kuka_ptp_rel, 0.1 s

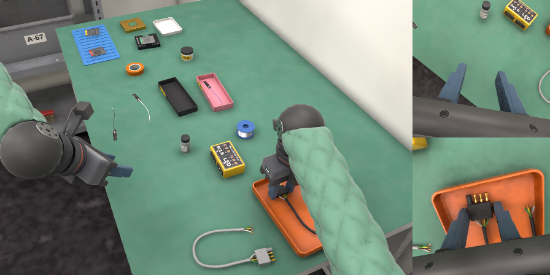R joints 79 96 -75 117 93 -89 -17, 548 -639 838, 5 4 -100, 61 -79 0, 37. L joints 114 -2 -91 125 -113 84 -74, 446 -302 956, 59 -30 -75, -45 -89 0, 44. Torso joints 465. Camera -12 -586 1530, 70 15 -70, 21 -98 0

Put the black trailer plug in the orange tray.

R: GRIP(42.8)
